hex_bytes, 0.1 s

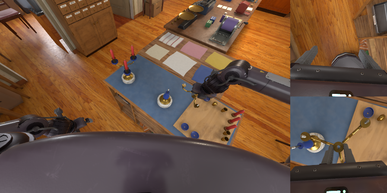R 313 552 321, 5 95 31, 94 6 -34, 26. L -377 618 144, -16 95 26, 86 1 51, 110. Base. Camera 1541, 0 88 48, 100 0 0

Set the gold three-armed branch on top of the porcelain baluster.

8666F578F87581C692D1E800800800800800800000800800800
